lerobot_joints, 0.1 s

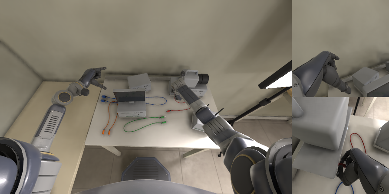R joints 22 41 -57 50 13 -66 138, 627 -218 54, 49 36 -79, -14 -87 -48, 0, tips 18 41 105, 18 62 109, 6 45 63, -10 43 56, -22 42 51. L joints 87 40 -87 99 80 -27 -16, 557 237 300, 50 -50 -71, -82 0 -58, 71, tips 15 12 123, 15 -104 124, 6 -43 75, -10 -40 66, -21 -39 60. Torso joints 778. Base. Head 0 56. Camera 106 1 777, 56 0 -83, 0 -100 0
{"right_j1.pos": 22.2, "right_j2.pos": 41.0, "right_j3.pos": -57.0, "right_j4.pos": 50.4, "right_j5.pos": 13.4, "right_j6.pos": -66.2, "right_j7.pos": 138.5, "right_grip.pos": 0, "right_thumb_x.pos": 17.6, "right_thumb_y.pos": 41.1, "right_thumb_z.pos": 104.8, "right_index_x.pos": 17.7, "right_index_y.pos": 62.0, "right_index_z.pos": 108.7, "right_middle_x.pos": 6.3, "right_middle_y.pos": 45.5, "right_middle_z.pos": 62.5, "right_ring_x.pos": -9.9, "right_ring_y.pos": 43.3, "right_ring_z.pos": 55.6, "right_little_x.pos": -22.1, "right_little_y.pos": 41.7, "right_little_z.pos": 50.6, "left_j1.pos": 86.6, "left_j2.pos": 39.6, "left_j3.pos": -87.1, "left_j4.pos": 98.7, "left_j5.pos": 80.0, "left_j6.pos": -27.2, "left_j7.pos": -15.9, "left_grip.pos": 74, "left_thumb_x.pos": 15.1, "left_thumb_y.pos": 12.3, "left_thumb_z.pos": 123.0, "left_index_x.pos": 15.2, "left_index_y.pos": -103.7, "left_index_z.pos": 124.4, "left_middle_x.pos": 6.0, "left_middle_y.pos": -43.5, "left_middle_z.pos": 74.6, "left_ring_x.pos": -9.7, "left_ring_y.pos": -39.9, "left_ring_z.pos": 66.1, "left_little_x.pos": -21.0, "left_little_y.pos": -38.6, "left_little_z.pos": 59.9, "t1.pos": 777.7, "forward.pos": 0.0, "left.pos": 0.0, "turn_left.pos": 0.0, "pan.pos": 0.1, "tilt.pos": 56.0}

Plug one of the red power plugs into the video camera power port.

{"right_j1.pos": 22.7, "right_j2.pos": 40.7, "right_j3.pos": -57.1, "right_j4.pos": 51.2, "right_j5.pos": 13.1, "right_j6.pos": -66.7, "right_j7.pos": 138.5, "right_grip.pos": 0, "right_thumb_x.pos": 19.6, "right_thumb_y.pos": 52.1, "right_thumb_z.pos": 98.8, "right_index_x.pos": 21.7, "right_index_y.pos": 44.0, "right_index_z.pos": 98.7, "right_middle_x.pos": 6.3, "right_middle_y.pos": 45.0, "right_middle_z.pos": 62.9, "right_ring_x.pos": -10.1, "right_ring_y.pos": 42.6, "right_ring_z.pos": 56.1, "right_little_x.pos": -21.8, "right_little_y.pos": 41.7, "right_little_z.pos": 50.5, "left_j1.pos": 86.7, "left_j2.pos": 39.5, "left_j3.pos": -87.2, "left_j4.pos": 98.8, "left_j5.pos": 80.1, "left_j6.pos": -27.3, "left_j7.pos": -16.0, "left_grip.pos": 74, "left_thumb_x.pos": 15.0, "left_thumb_y.pos": 12.0, "left_thumb_z.pos": 123.1, "left_index_x.pos": 16.0, "left_index_y.pos": -105.7, "left_index_z.pos": 124.2, "left_middle_x.pos": 6.1, "left_middle_y.pos": -43.5, "left_middle_z.pos": 74.5, "left_ring_x.pos": -9.8, "left_ring_y.pos": -40.2, "left_ring_z.pos": 66.2, "left_little_x.pos": -20.8, "left_little_y.pos": -38.6, "left_little_z.pos": 59.9, "t1.pos": 777.8, "forward.pos": 0.2, "left.pos": 0.0, "turn_left.pos": 0.0, "pan.pos": 0.1, "tilt.pos": 56.0}
